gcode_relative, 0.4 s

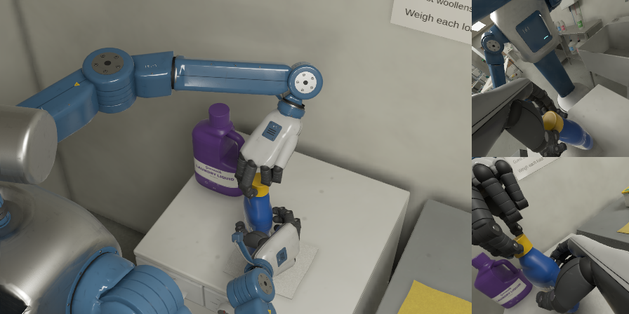R 602 -215 1006, 57 71 -41, 78 -63 0, 77, tips 22 19 177, 30 118 177, 5 117 177, -17 113 172, -39 117 155. L 623 -199 1128, -3 5 -100, 99 -16 -3, 40, tips 15 -33 176, 34 -92 178, 9 -96 178, -14 -61 79, -31 -59 72. Camera -391 -708 2354, 61 34 -71, 47 -88 -2

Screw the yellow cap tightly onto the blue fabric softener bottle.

T1 G91 G1 X-42.1 Y-52.1 Z30.7 A0.0 B0.0 C0.0 S109.7
T1 M100 (thumb) -0.1 -12.0 0.8
T1 M100 (index) 0.1 13.4 1.0
T1 M100 (middle) -0.1 14.1 0.9
T1 M100 (ring) 0.0 14.3 0.1
T1 M100 (little) 0.7 8.7 -1.1
T2 G91 G1 X7.4 Y0.5 Z10.8 A0.0 B0.0 C14.4 S24.3
T2 M100 (thumb) 2.4 -0.5 -0.5
